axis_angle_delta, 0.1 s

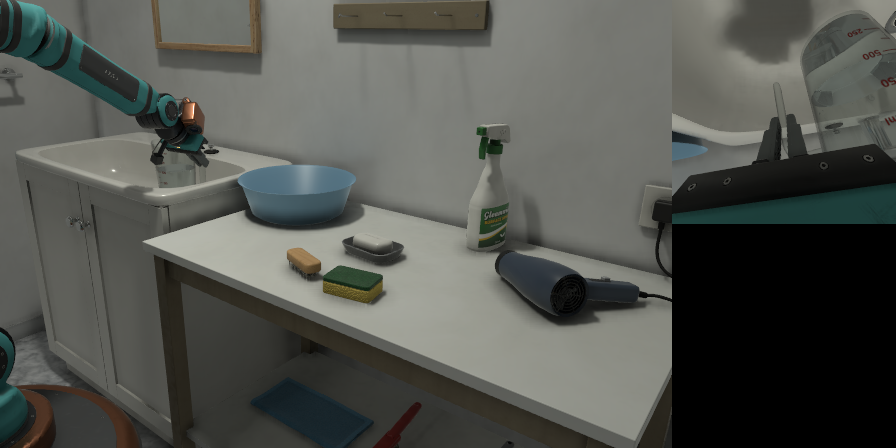R 705 -359 841, 61 -36 -71, 53 85 2, 10. Camera -881 -578 1199, 94 -9 -33, -9 -100 0

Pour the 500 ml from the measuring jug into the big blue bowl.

position: -4.1 -2.3 4.3; rotation: 0.31 -0.17 -0.94 3.2; gripper: 0.0
